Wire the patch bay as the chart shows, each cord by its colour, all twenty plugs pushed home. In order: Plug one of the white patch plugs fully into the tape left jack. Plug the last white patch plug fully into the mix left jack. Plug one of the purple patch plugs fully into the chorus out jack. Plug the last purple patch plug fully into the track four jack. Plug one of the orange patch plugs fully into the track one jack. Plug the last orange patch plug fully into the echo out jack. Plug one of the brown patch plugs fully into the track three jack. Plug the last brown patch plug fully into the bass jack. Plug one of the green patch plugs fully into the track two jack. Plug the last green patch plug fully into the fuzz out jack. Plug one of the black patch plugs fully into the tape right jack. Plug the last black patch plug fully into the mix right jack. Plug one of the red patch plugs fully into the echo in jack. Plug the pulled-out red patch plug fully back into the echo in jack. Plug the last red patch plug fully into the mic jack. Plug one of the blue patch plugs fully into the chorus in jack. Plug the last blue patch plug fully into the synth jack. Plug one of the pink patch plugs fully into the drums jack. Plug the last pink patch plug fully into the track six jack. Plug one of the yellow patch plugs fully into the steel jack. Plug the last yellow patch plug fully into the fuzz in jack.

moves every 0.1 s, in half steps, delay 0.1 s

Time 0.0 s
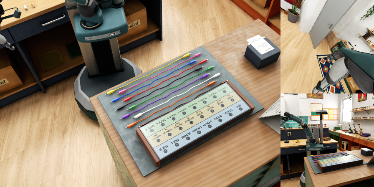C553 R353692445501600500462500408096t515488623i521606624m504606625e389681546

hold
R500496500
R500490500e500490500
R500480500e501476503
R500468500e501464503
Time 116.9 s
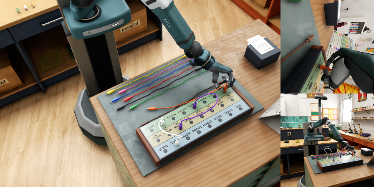C553 R575760444518567428597500525002t517534607i520557608m506545563e485659503

R498502499t504510494i501490494
R498500499t502505498i500495498
R498496499t500499500i500501500
R498492499t499497500i500503500
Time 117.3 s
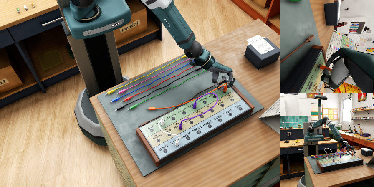C553 R574760444518567428597500525002t517533607i519557608m506545563e484659503

R501482496t499495500i500505500
R503476492
R503480495t500499500i500504500m500500501
R503486500i499502500m500499505
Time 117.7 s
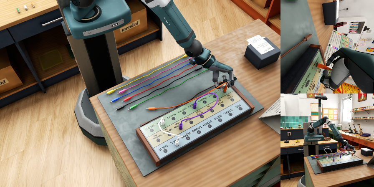C553 R575757443518567428597500525009t517529607i519561608m506545563e483657503

Rt501502500m500498507
Rt501501499m500498508
Rm500500506
Rm500501504
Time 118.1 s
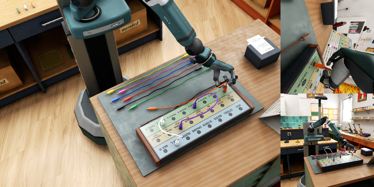C553 R575756443518567428597500525007t517530607i518563608m506542571e483656503

Rt500505500i500495500m500501503
hold
Ri500494499
Rt500502500i501494500
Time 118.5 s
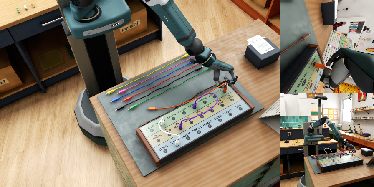C553 R575756443518567428597500525002t518534607i518559608m506543574e483656503

Ri501495500
Ri501495500
Rt500497500i500495499
Rt501507496i501492495m500500498
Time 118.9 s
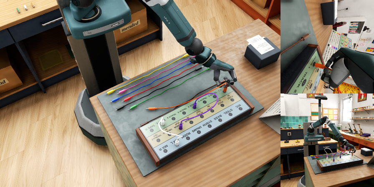C553 R575756443518567428597500525000t517535607i519553609m506544574e483656503

Rt502514492i503487491m500500497
Rt502518490i503485489m500500497
Rt502517490m500500497
Rt502514493i503488492m500500497
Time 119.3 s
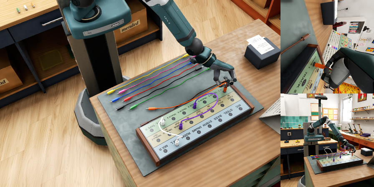C553 R575755443518567428597500525000t518537605i519551608m507544571e483656503

R500502500t501511495i502490494m500500497
R500504500m500500497
R498506499t502512494i503489493m500500497
R497508500t502515492i503486490m500500497
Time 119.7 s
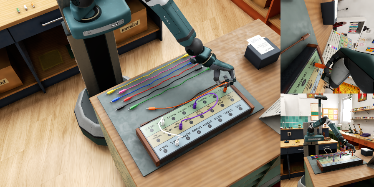C553 R575756443518567428597500525000t517537606i519552608m507544568e483657503

Rt502517491i503484489m500500497
Rt503519489i504483487m500500497
R500508500t503521487i504481485
Rt504522485i505479483m500501498
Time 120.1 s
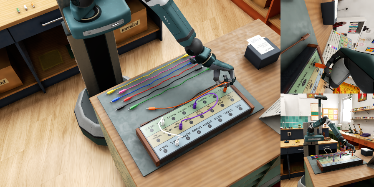C553 R575756443518567428597500525000t517537606i519552608m507544564e483657503

hold
hold
hold
R498510499
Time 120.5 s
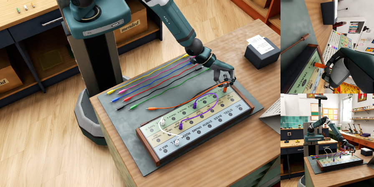C553 R575756443518567428597500525000t517538605i519551607m507545563e483657503

R498514499
R498516499
R497520498
R497522498
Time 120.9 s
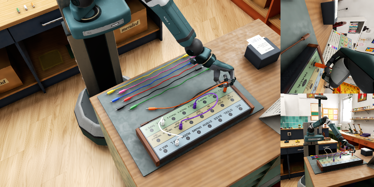C553 R575756443518567428597500525000t517539605i519551607m507545563e484657503

R496524499
R496526499
R496522499
R496522499
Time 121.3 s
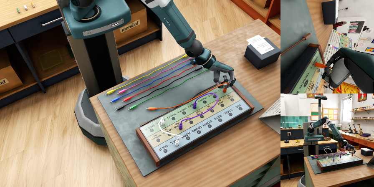C553 R575757443518567428597500524000t517539604i519551607m507545563e484658503

R496520499
R497510500
R496500502
R497500500
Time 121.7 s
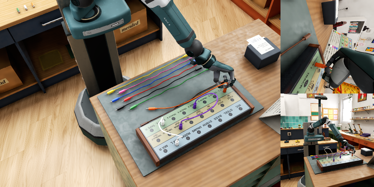C553 R575757443518567428597500524000t517539605i519551607m507545563e484657503

hold
R497502500
hold
Rt504520487
Rt503514492i503487490m500500502
Rt501501500i500503498m500499507
R498502499t501491502i498514500m500500507
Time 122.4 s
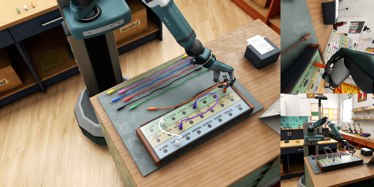C553 R575757443518567428597500525000t517539605i519551607m507545564e484657503

Rt501488503i498515501m499499509
Rt500487503i498513501
R500498500t500494500i499505500
Rt500499499i500501500m500500503
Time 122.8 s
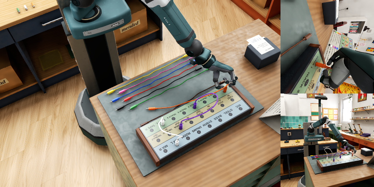C553 R575757443518567428597500524014t517527608i517568608m506543573e484657503

R502500501i500498500
Rm500501502
hold
R499496502
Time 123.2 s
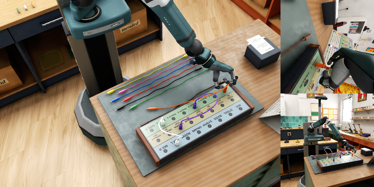C553 R575757443518567428597500525013t517527606i517567608m506543575e484657503

R499492504
R496482512500498500500
R494470523m500500499
R492448529500496500500
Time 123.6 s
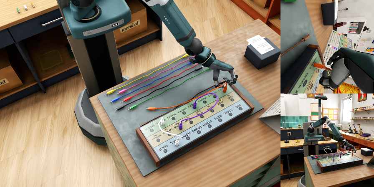C553 R574754446519567428597500526013t517527606i517567608m506544575e482654505

R488436528
R469446530500498503500
R449464535499498504500
R427468544500498507500
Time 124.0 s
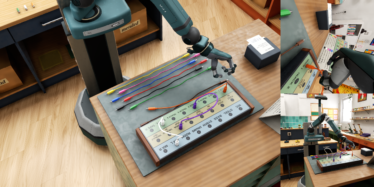C553 R570743452520567429596501528013t517527606i517566608m506544574e476642510

R411464550500496510500
R399462546499494519500
R393466537499490533500
R403478510500484552500
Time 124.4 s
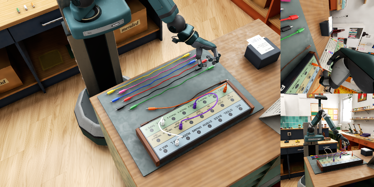C553 R548735463514569429593515533013t517527606i517566608m506544574e462628517

R414490483504480564500
R425498467509476570500
R433500460513472568500
R436504455520468565500
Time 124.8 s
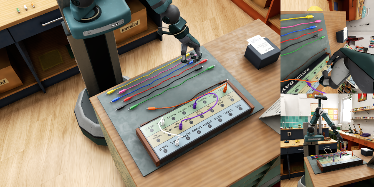C553 R533734459496573432574548547013t517527606i517566608m506544574e458626516

R437506451525466565500
R438506449532466559500
R438508449538466554500
R440512450543466550500
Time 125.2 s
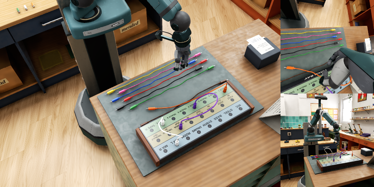C553 R519735450478579443535561571013t517527606i517566608m506544574e464635504

R441518451549466545500
R443526452554468541500
R446538455559472534500
R453564459559476527500
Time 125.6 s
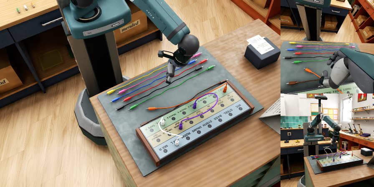C553 R505741440463588470496530595013t517527606i517566608m506544574e471656488

R463590469554480521500
R479602485537486514500
R494598498520492507500
R500578503508496503500
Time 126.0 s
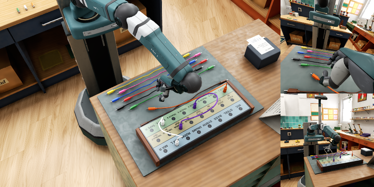C553 R499757436456589490484503599013t517527606i517566608m506544574e474688477

R502556504503498502500
R502530501
hold
hold
